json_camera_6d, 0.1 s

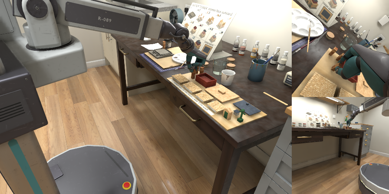R 239 -138 1036, 2 84 55, 91 -24 34, 0, tips 15 37 122, 16 61 122, 6 35 84, -9 31 76, -18 32 67. Base. Camera 1267, -2 -84 -54
{"arm": {"position": [0.239, -0.138, 1.036], "rotation": [-0.411, -0.493, 0.767, 0.912, -0.236, 0.336], "gripper": 0.000, "thumb": [0.015, 0.037, 0.122], "index": [0.016, 0.061, 0.122], "middle": [0.006, 0.035, 0.084], "ring": [-0.009, 0.031, 0.076], "little": [-0.018, 0.032, 0.067]}, "base": [0.000, 0.000, 0.000]}

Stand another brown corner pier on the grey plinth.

{"arm": {"position": [0.239, -0.138, 1.036], "rotation": [-0.411, -0.493, 0.767, 0.912, -0.236, 0.336], "gripper": 0.000, "thumb": [0.016, 0.048, 0.117], "index": [0.017, 0.051, 0.119], "middle": [0.006, 0.033, 0.080], "ring": [-0.009, 0.030, 0.072], "little": [-0.016, 0.032, 0.063]}, "base": [0.000, 0.000, 0.000]}
